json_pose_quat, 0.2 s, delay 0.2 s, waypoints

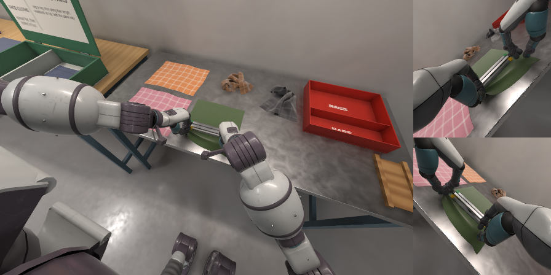R 511 89 49, 11 5 -99, 91 39 12, 6, tips 21 46 153, 30 73 155, 6 70 154. L 499 272 49, 12 -4 -99, -95 27 -13, 0, tips 21 -57 150, 26 -69 154, 5 -66 153. Base. Head 24 57. Camera 198 28 584, 49 22 -84, 41 -91 0
{"right": {"position": [0.511, 0.089, 0.049], "rotation": [0.031, 0.549, 0.833, 0.054], "gripper": 0.006, "thumb": [0.021, 0.046, 0.153], "index": [0.030, 0.073, 0.155], "middle": [0.006, 0.070, 0.154]}, "left": {"position": [0.499, 0.272, 0.049], "rotation": [0.035, -0.601, 0.797, -0.055], "gripper": 0.000, "thumb": [0.021, -0.057, 0.150], "index": [0.026, -0.069, 0.154], "middle": [0.005, -0.066, 0.153]}, "base": [0.000, 0.000, 0.000], "head": [0.421, 1.001]}

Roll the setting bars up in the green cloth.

{"right": {"position": [0.512, 0.092, 0.047], "rotation": [0.018, 0.557, 0.829, 0.033], "gripper": 0.031, "thumb": [0.021, 0.032, 0.153], "index": [0.030, 0.084, 0.155], "middle": [0.006, 0.083, 0.155]}, "left": {"position": [0.500, 0.272, 0.048], "thumb": [0.025, -0.077, 0.140], "index": [0.029, -0.048, 0.145], "middle": [0.006, -0.059, 0.150]}, "head": [0.420, 1.001]}
